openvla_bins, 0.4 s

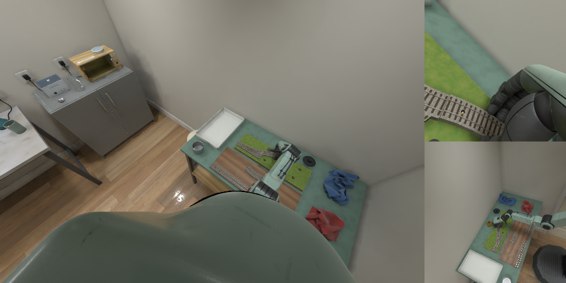R 434 89 1038, -1 57 82, 42 -74 52, 33, tips 19 28 149, 31 80 150, 8 80 149, -13 51 68. Base. Camera 946, 0 -57 -82

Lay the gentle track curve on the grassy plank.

128 129 130 128 128 128 41 127 123 129 129 131 129 128 129 129 128 128 128 128 128 128
